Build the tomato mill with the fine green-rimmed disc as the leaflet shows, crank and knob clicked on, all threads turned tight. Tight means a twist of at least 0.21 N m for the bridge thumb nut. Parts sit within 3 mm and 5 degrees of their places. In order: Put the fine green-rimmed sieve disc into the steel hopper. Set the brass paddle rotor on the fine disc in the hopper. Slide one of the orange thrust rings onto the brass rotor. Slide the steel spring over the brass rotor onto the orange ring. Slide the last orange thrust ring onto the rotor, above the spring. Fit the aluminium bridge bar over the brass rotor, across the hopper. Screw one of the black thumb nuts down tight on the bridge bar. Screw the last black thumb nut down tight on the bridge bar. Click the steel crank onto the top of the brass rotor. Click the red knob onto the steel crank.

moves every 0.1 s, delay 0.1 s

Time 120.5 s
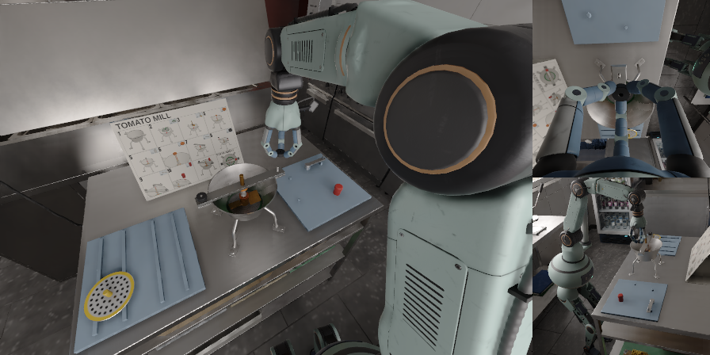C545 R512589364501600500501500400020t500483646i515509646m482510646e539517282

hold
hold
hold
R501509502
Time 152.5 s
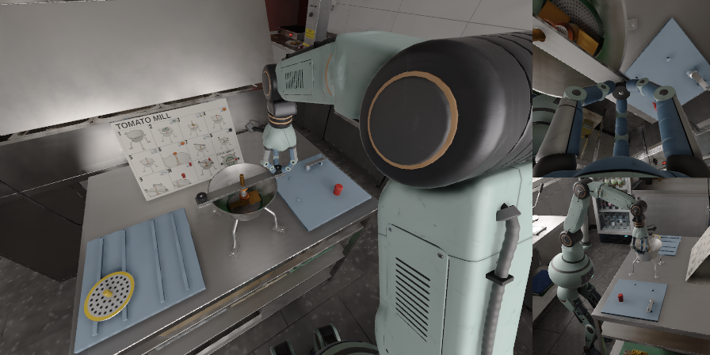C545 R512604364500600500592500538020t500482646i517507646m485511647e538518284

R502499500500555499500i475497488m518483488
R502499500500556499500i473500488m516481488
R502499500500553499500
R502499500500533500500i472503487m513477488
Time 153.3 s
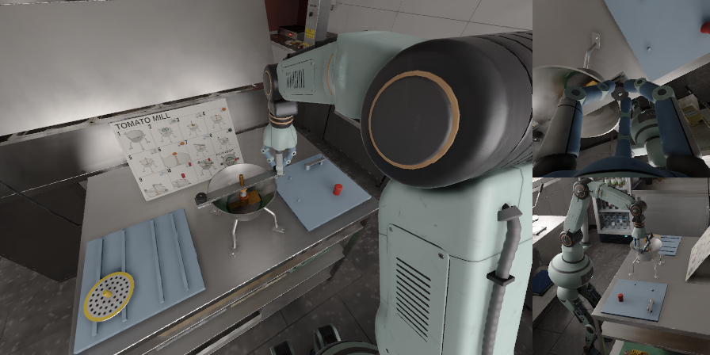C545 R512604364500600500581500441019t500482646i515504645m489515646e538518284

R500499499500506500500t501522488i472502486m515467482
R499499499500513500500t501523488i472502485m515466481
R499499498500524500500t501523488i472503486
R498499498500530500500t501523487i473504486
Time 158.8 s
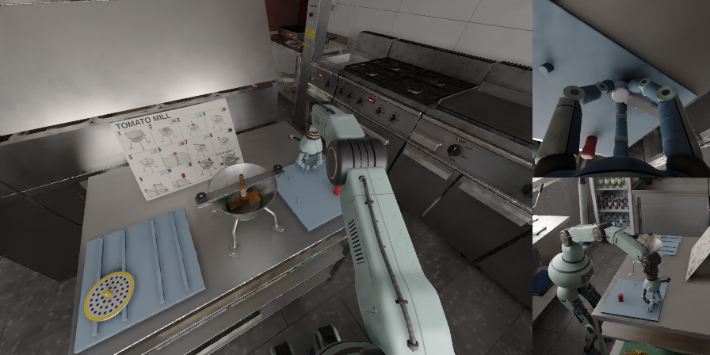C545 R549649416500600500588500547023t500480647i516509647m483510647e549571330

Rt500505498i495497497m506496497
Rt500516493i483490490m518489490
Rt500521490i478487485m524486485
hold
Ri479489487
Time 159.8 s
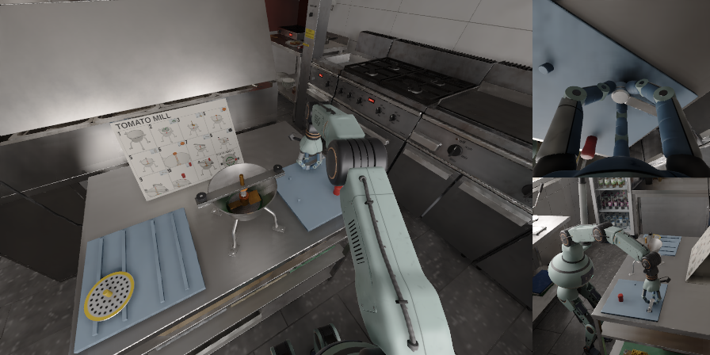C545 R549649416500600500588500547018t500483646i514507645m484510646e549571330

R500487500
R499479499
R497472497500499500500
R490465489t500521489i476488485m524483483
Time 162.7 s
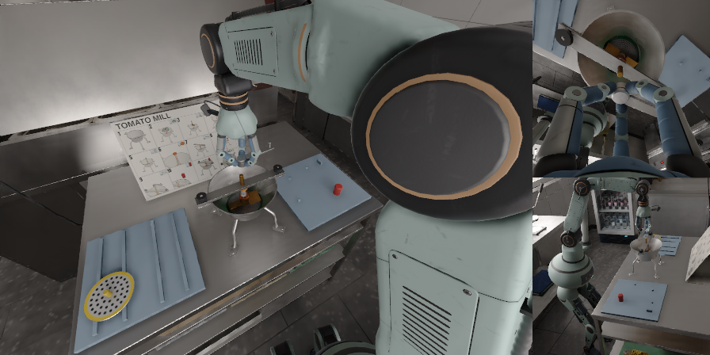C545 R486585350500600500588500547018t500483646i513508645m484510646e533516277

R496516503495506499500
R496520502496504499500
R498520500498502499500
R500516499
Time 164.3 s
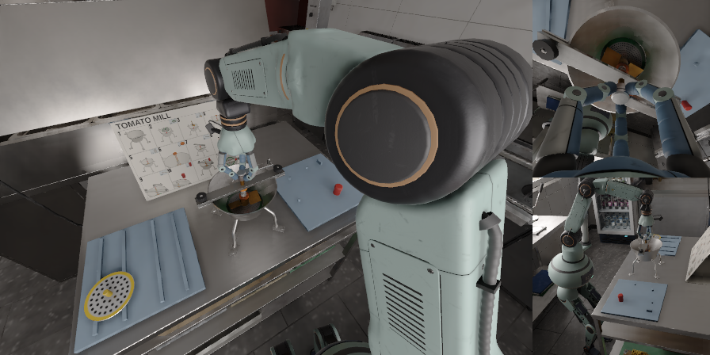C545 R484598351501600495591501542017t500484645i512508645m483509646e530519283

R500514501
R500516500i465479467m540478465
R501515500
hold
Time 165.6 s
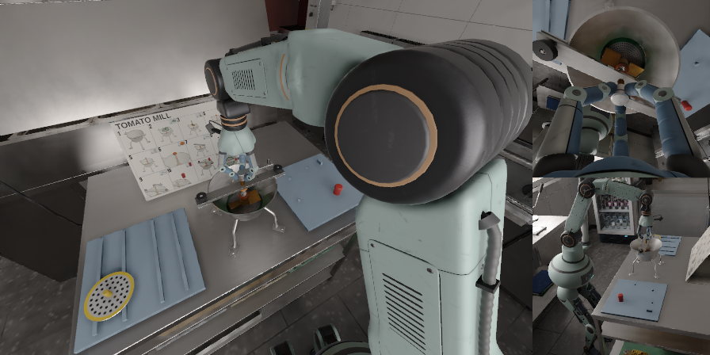C545 R485598351501600495591501541016t500484645i511507643m482509646e530519282

R500499500
R500500500
hold
hold
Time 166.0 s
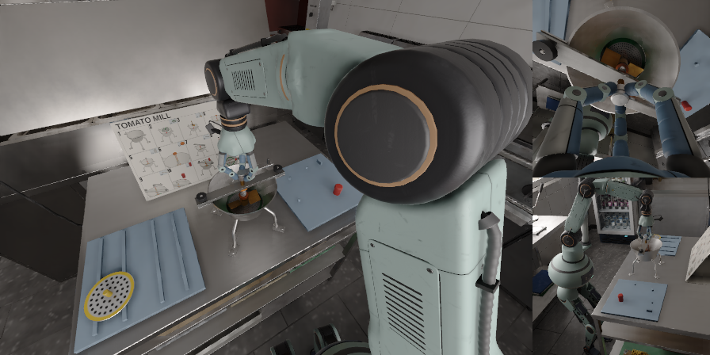C545 R484599351501600495591501542016t500484645i511507643m482509646e530519282

R500500500t500517491i480489487m524486486
Rt500499500i499500500m501500500
Rt500498500i501501500m499501500
Rt500497500i503502500m497502500
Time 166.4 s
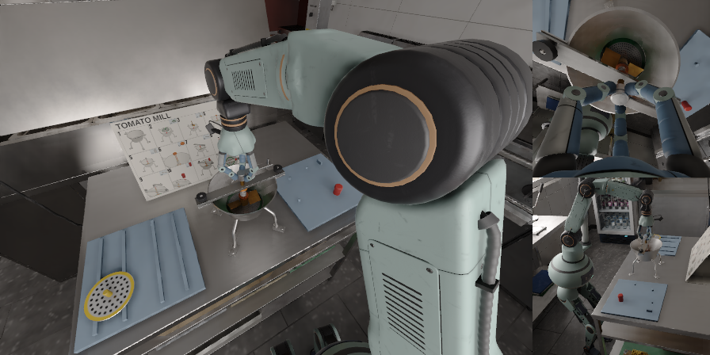C545 R484599351501600495591501542021t500482646i513508644m480510647e530519282

Rt500490500i510506501m492505500
Rt500487500i514507501m491506499
Rt500491501i511506502m494505500
Rm498502500
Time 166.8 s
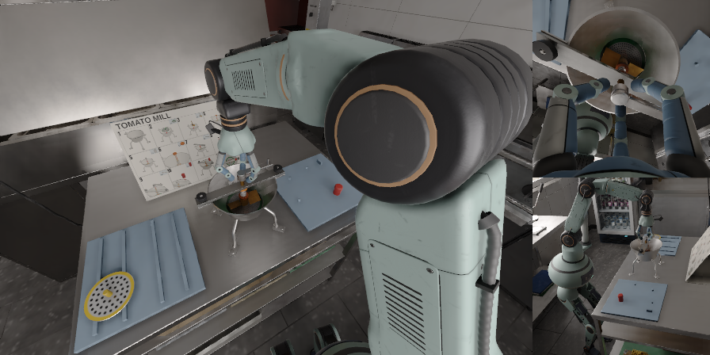C545 R484599351501600495591501542044t500470646i525514645m472515646e530519282

Ri502501501m501500500
Rm501500500
R500497499
R500492499
R501484500
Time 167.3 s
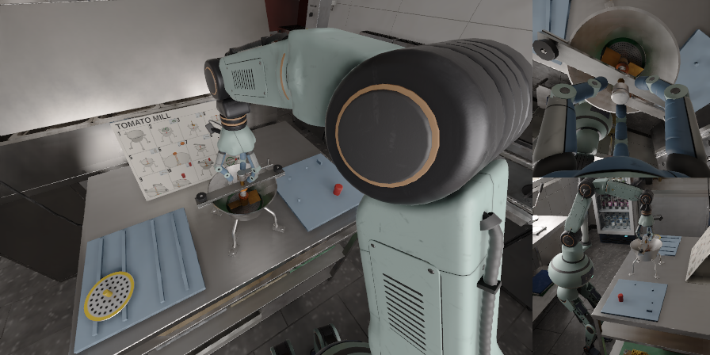C545 R484597351501600495591501542045t500469647i527515646m473516647e530519282

R502475501
R511470504
R526470509
R539477514501501500500
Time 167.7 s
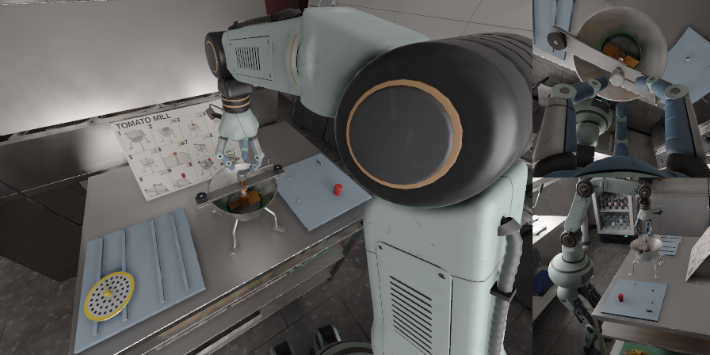C545 R490585353501600495591501541045t500469647i527515646m473516647e533517281

R547487516
R550495517
R550501517500501500500
R550505517501501500500
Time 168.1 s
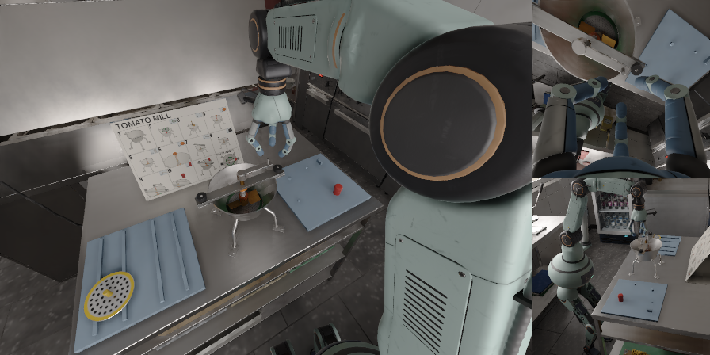C545 R512582360500600496592501540045t500469647i527515646m473516647e539516280

R550508517
R549511517501501499500
R549515517
R547519516501501500500
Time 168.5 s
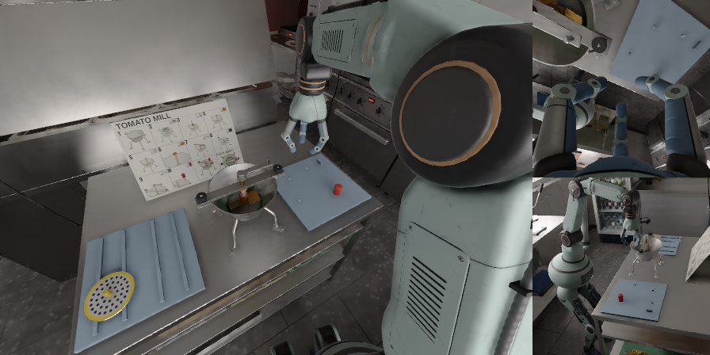C545 R534586367500600497592501539045t500469647i527515646m473516647e544517283

R546522516
R544524515
R542528515501501499500
R539532514
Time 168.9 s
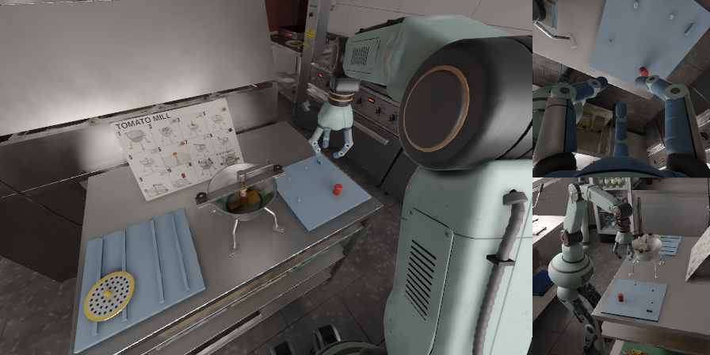C545 R554597374500600498593501538045t500469647i527515646m473516647e549520289

R536536512
R532541511501501500500
R527545509502501500500
R521547507
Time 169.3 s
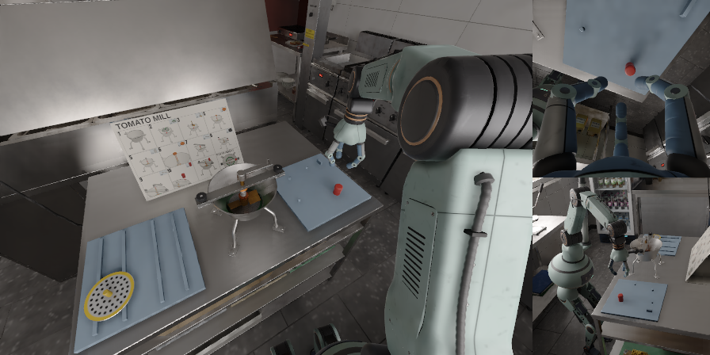C545 R568615378500600499593501537045t500469647i527515646m473516647e555526297

R515547505
R509541503501501500500
R504530501
R501518500
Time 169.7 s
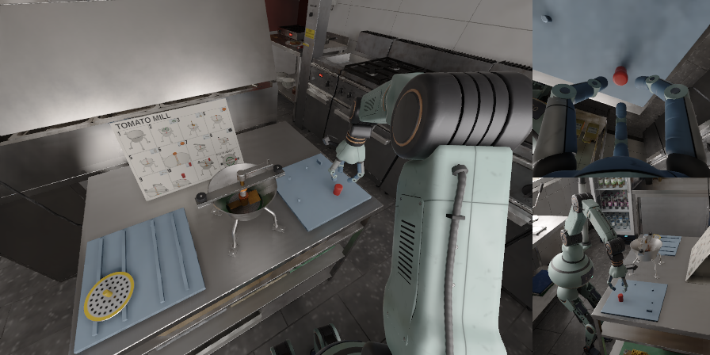C545 R573633380500600500593501536045t500469647i527515646m473516647e557531304

R500508500
hold
hold
R500508498
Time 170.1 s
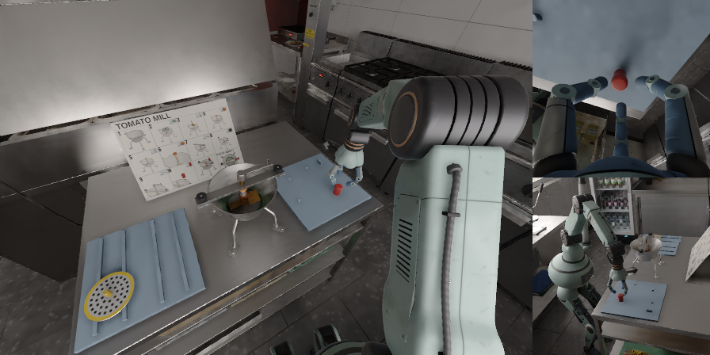C545 R573635380500600500593500536045t500469647i527515646m473516647e557532305

R501517497t500507498i491495497m509495497
R501523498t500502500i498499500m502499500
R500526499t500510497i488493496m512493496
R500522500t500498501i503501501m498501501
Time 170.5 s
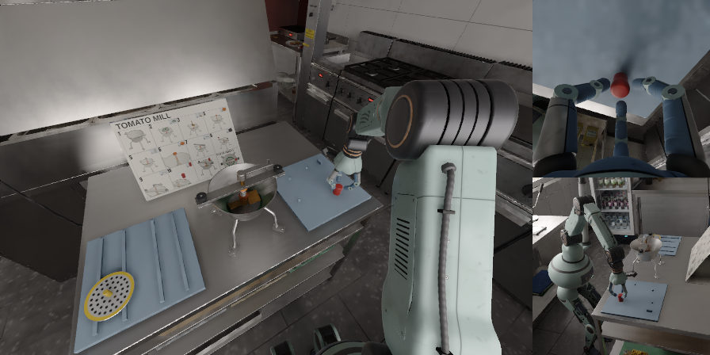C545 R574644379500600500593500536034t500474645i521512645m478512645e558535307

R500514500
Ri506504503m494503503
Ri503502501m497502501
R500500500
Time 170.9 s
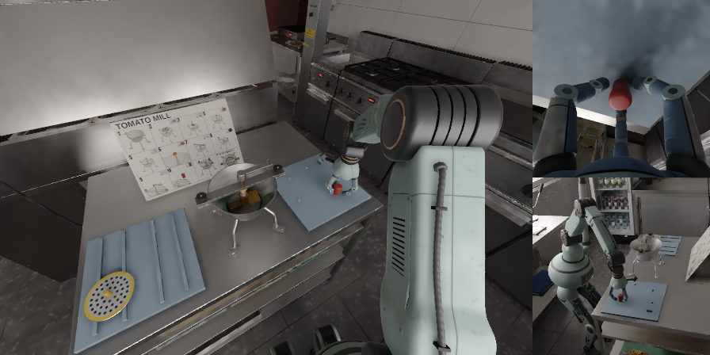C545 R574648379500600500593500536041t500472647i525514646m475514647e558536309

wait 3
Rt500505500i496498500m504497500
hold
Rt500505500i496498500m504497500
Rt500505500i496498500m505498500
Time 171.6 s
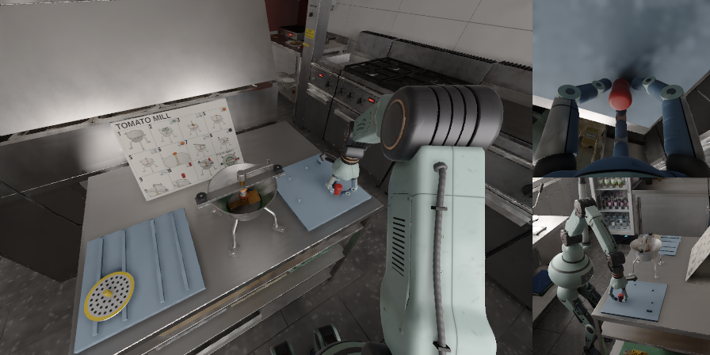C545 R574648379500600500593500536032t500476647i522512646m479512647e558536309

Rt500505500i496498500m505498500
Rt500505500i496498500m505498500
Rt500505500i496498500m505497500
Rt500499500i498499500m500499500
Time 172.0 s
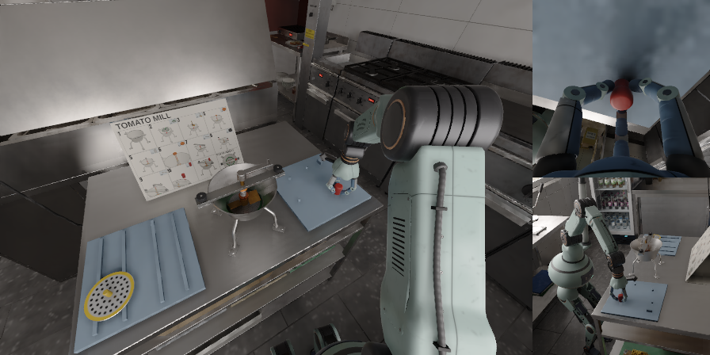C545 R574648379500600500593500536024t500481647i518511647m483511647e558536309

Rt500510495i488493494m512492493
Rt500520489i477486485m524485484
Rt500527484i469482477m532482476
Rt500523487i473484481m528484480
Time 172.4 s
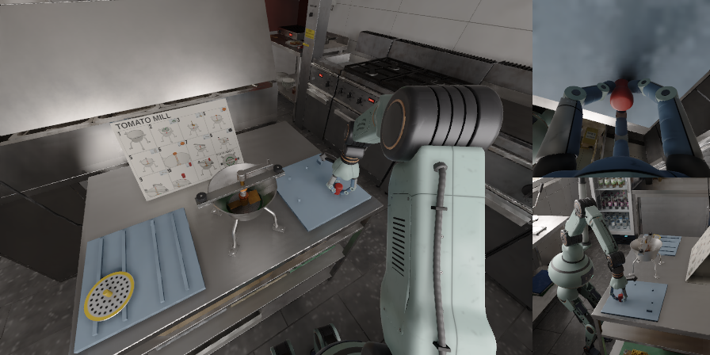C545 R574648379500600500593500536020t500483646i517510646m485509646e558536309

Rt500517491i478487486m522488486
hold
hold
R500495500
R499488500
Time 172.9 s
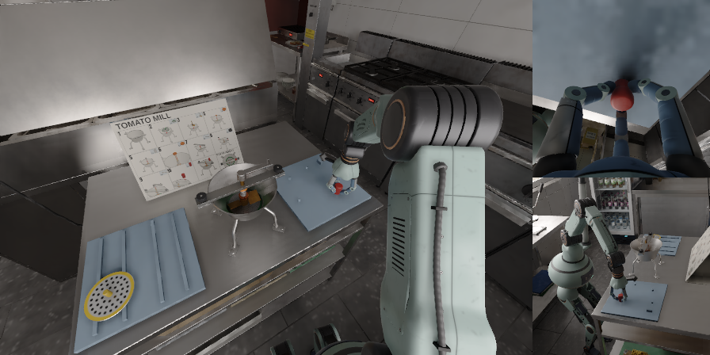C545 R574647379500600500593500536020t500483646i517510646m485509646e558536309

R496481499500497500500
R491476497500493500500
R481469494500488500500
R472465492500485500500
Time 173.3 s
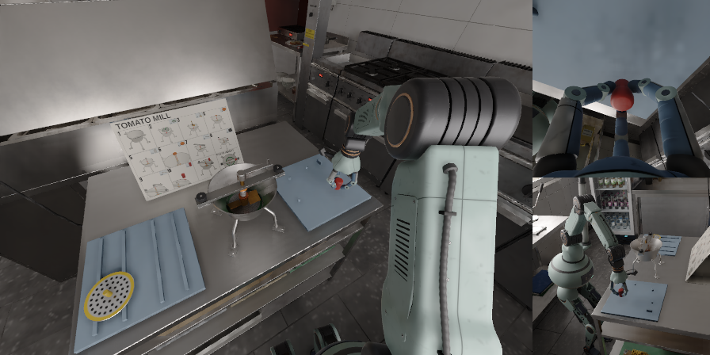C545 R569637378500600500589500546020t500483646i517510646m485509646e555530303

R468464491500484500500
R466464490500483500500t500519490i475486484m525486484
R465465490499483500500t500518491i476486485m523487485
R464465490499483500500
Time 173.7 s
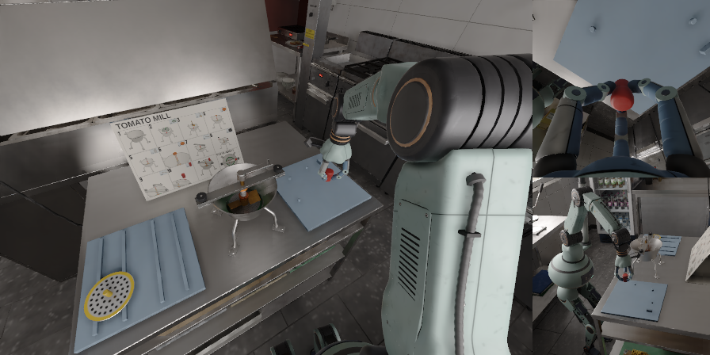C545 R554621374500600500575499567020t500483646i517510646m485509646e549523294

R463465490500483500500t500521489i473485482m526486482
R464466490500483501500t500523487i471483479m529484479
R463467489499483501500t500521489i473485482m526486483
R463468489499483500500t500523487i471483479m529484480
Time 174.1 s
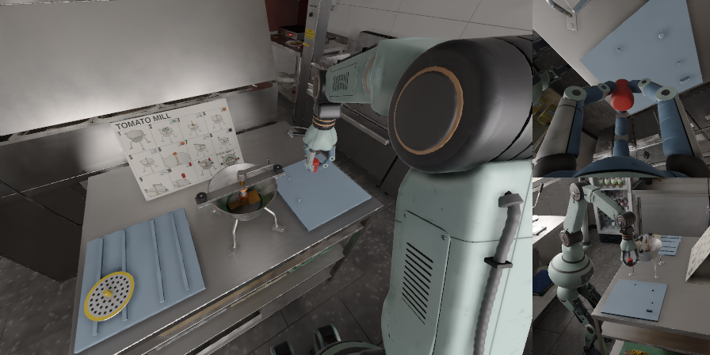C545 R538605369500600500555500584020t500483646i517510646m485509646e545518286

R462467490500483500500t500524486i470482477m530483478
R463467490500483501500
R464467490499483501500
R463468490499483500500i469483477
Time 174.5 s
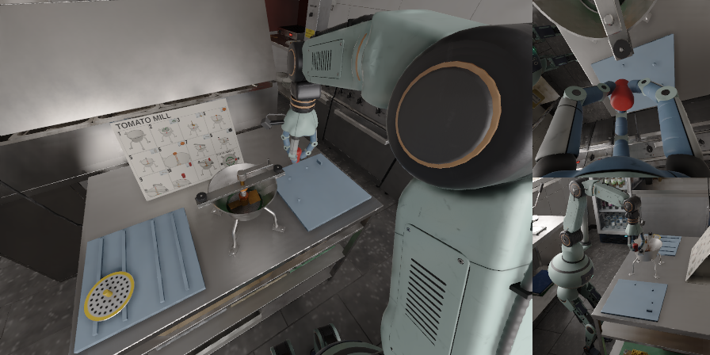C545 R521590365500600500530500595019t500483646i517509646m485509646e541516281

R464470490500484500500
R467472490500485501500
R475479493499489501500t500521488i472484480m527485481
R483486496499493501500t500524486i469482477m530484478
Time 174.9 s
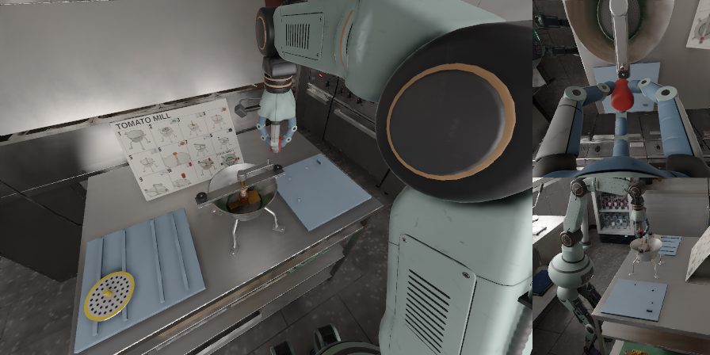C545 R507579361500600500509500600019t500483646i517510646m485509646e538516280

R491493498500496500500t500522488i472484480m527485481
Rt500516492i477487486m522488487
hold
hold
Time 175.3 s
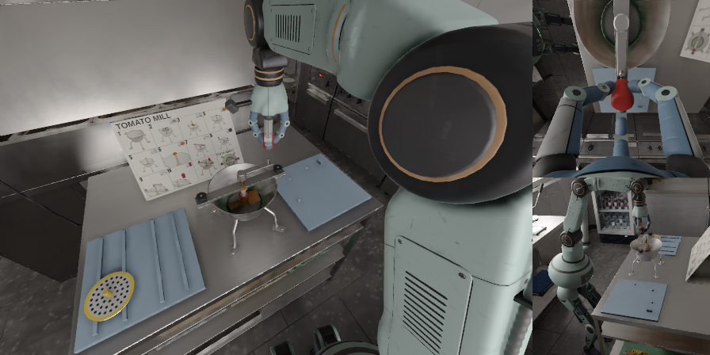C545 R504577360500600500506500600020t500483646i517510646m485509646e537516280

hold
hold
R500510500499500501500
R500520500
R500523500499500500500
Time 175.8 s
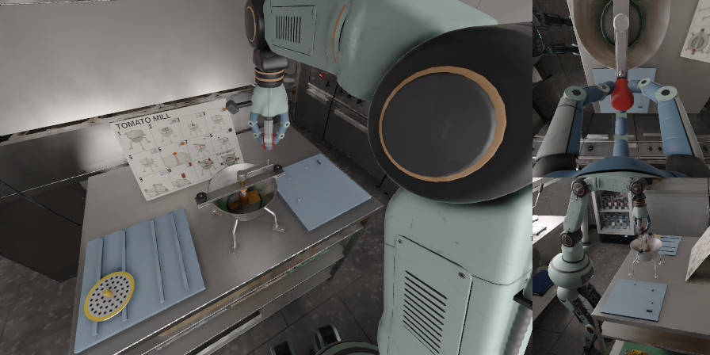C545 R504580360500600499506501600020t500483646i517510646m485509646e537516280

R500520500
R500516500
R500512499
R500510499
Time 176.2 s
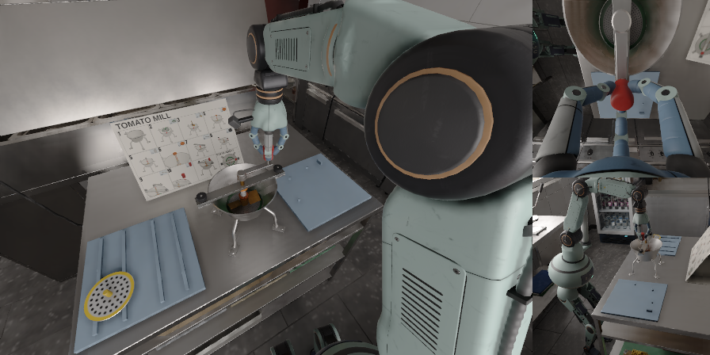C545 R504587360500600499506501600020t500483646i517510646m485509646e537517281

R500514499t500519490i474485483m525487484
R499514500t500521488i472484481m527483480
Rt500522488i469481478m529481478
hold
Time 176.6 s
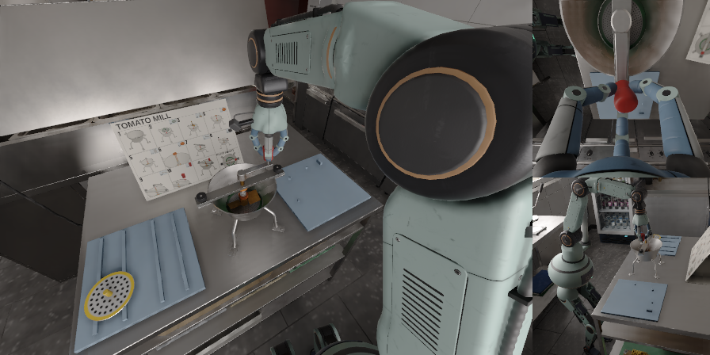C545 R504588361499600500506500600019t500486643i517512646m485511645e537517281

hold
R499503499
R499493499
R499483500
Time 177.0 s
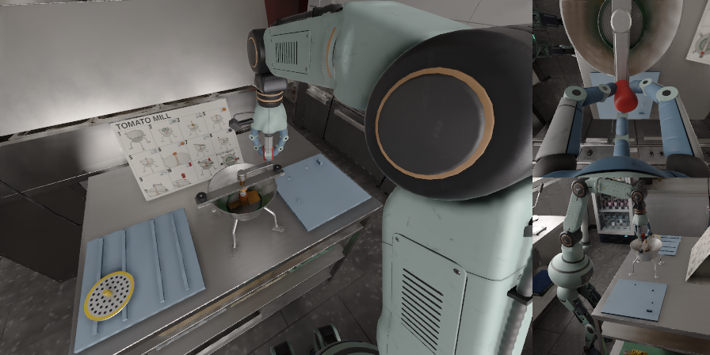C545 R504588360500600499506501600019t500485645i517511646m485510645e537517280

R500475500t500521488i472484481m526484481
R501476500t500517491i478488487m521488487
R500482500
R500491500
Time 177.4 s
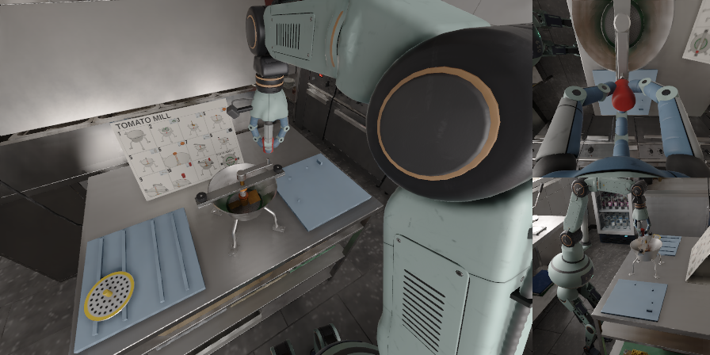C545 R504578360500600499506501600020t500484645i518510646m485510646e537516280

R500497500
hold
hold
hold
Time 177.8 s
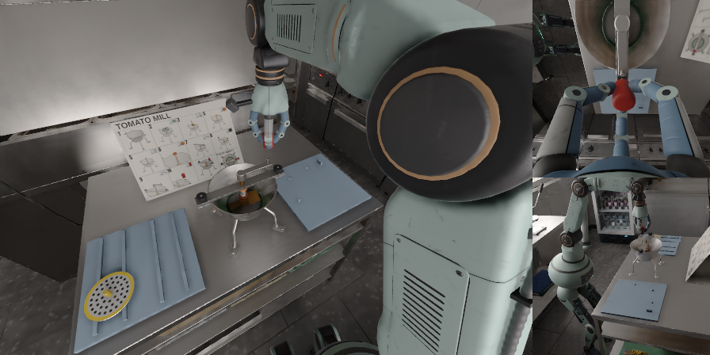C545 R504577360500600499506501600020t500484645i518510646m485510646e537516280

hold
R500511499502500502500
R500521499503500504500
R500522499503500503500t500519490i476487486m522486486
R500520500t500521488i473485483m524484483
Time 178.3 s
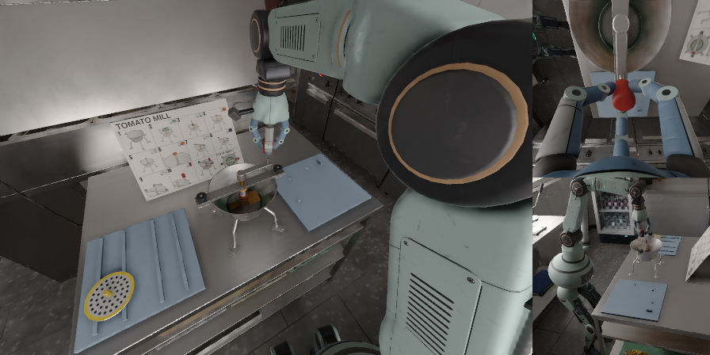C545 R504584360496600502506498600020t500484645i518510646m485510646e538515278

R500516500500500500500t500518490i478488487m520487487
R500512500
R500511500
R500511499
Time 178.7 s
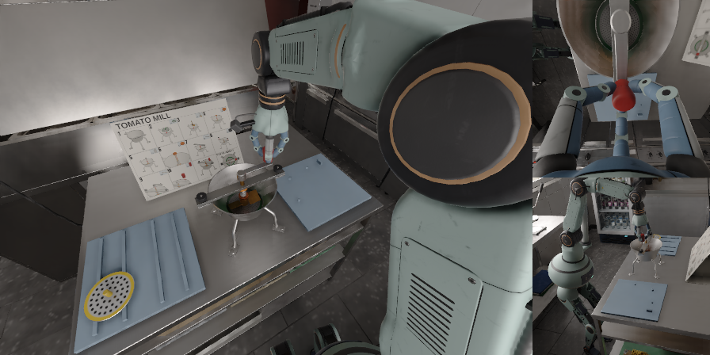C545 R504590360496600502506498600020t500484645i517510646m485510646e538515278

R500507500
hold
hold
R500504500t500521488i475486484m524485484
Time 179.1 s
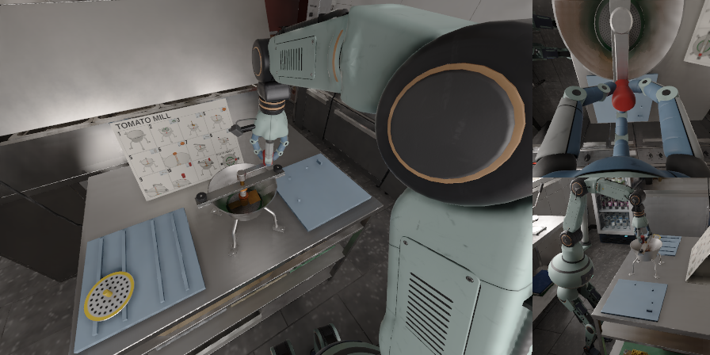C545 R504592360496600502506498600020t500484645i517510646m485510646e538515279

R500507500t500524486i471484481m527483481
R500510499t500525484i469482478m529482478
R500513499t500528481i465480473m533480473
R499516499t500529480i462477467m536477467
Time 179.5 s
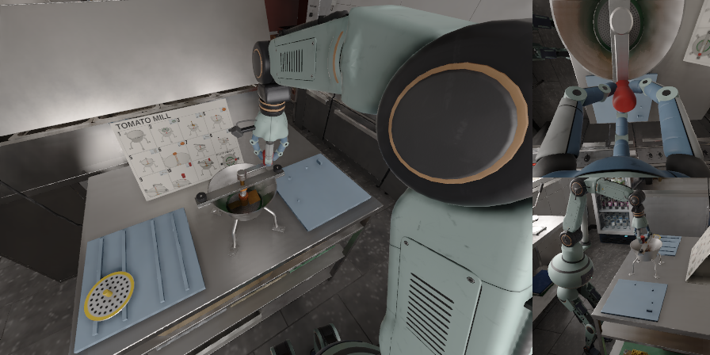C545 R504593360496600504506497600019t500486644i517511646m486510645e538515279

R499518500t500529480i461476465m537476466
R499517499
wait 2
R499512499
R499508499
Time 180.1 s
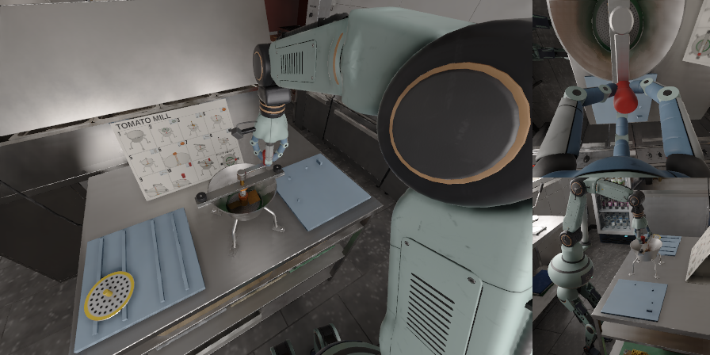C545 R504593361495600504506496600018t500487643i517512645m486510644e538515279

R499504499
R499500499
R499497499
R500494499
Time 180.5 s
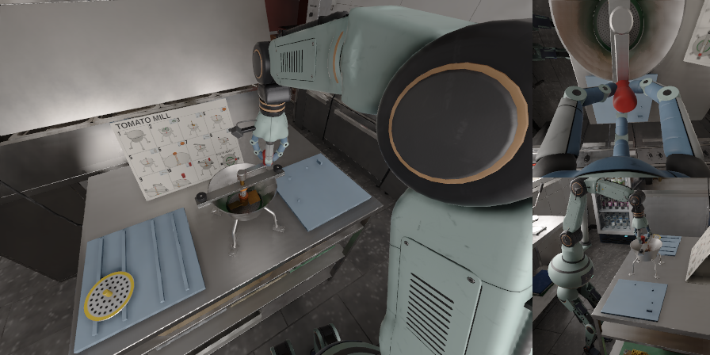C545 R504592360496600503506498600018t500485644i517511645m486509645e538515278

R500494500t500526484i465479474m533481474
Rt500525485i467480475m531482476
Rt500528481i463479470m534480471
Rt500531478i460477465m537478467
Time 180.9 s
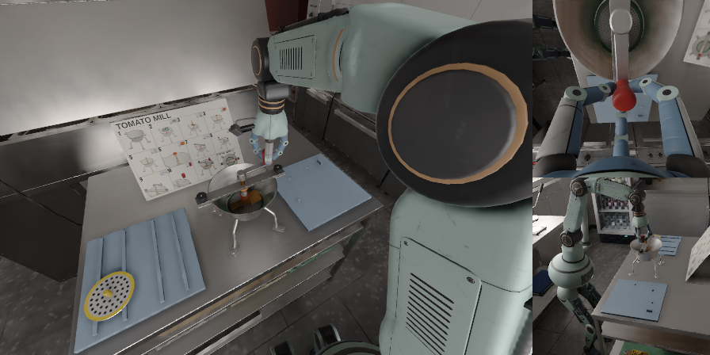C545 R504591360496600502506498600018t500485645i518510646m486509645e538515278

R501499500
R501501501
R501503501
R501502501
Rt500529480i462479469m534479470
